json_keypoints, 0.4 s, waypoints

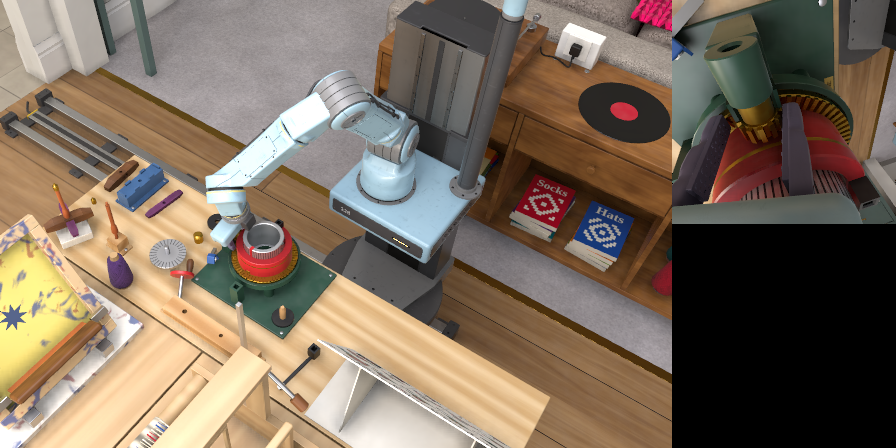R 480 -151 100, -23 -1 -97, -97 -3 23, 44. Base. Camera 1235 607 1423, -53 -35 -77, -58 81 4
{"arm": {"points": [506.7, -150.3, 217.1, 510.8, -150.3, 93.0, 448.6, -152.1, 107.4]}, "base": [0.0, 0.0, 0.000]}

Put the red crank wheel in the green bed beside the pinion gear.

{"arm": {"points": [509.7, -150.1, 253.0, 513.8, -150.1, 128.9, 451.6, -151.8, 143.2]}, "base": [0.0, -0.1, 0.000]}
